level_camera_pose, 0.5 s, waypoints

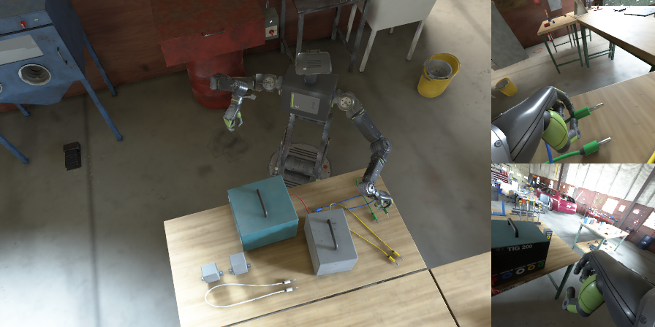R -154 1702 1217, 10 91 -40, -63 -25 -73, 16, tips 17 25 106, 17 68 107, 6 44 74, -10 40 66, -22 39 59. L 640 1990 851, 12 93 -35, -93 -1 -35, 0, tips 18 -35 106, 20 -54 108, 6 -45 63, -10 -42 56, -21 -41 51. Base. Camera 2040, -5 86 51, 100 6 0
R461925554510591460437475427016t500500500i500500500m500500500r500500500l500500500 L660997463512593465407499465000t500500500i500500500m500500500r500500500l500500500 B500500500

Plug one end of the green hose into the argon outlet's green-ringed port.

R462925554510591460437475427016t500500501i500501500m500500501l501501499 L660975450511580442402498479000t502485492i501514491m500501501r500499500
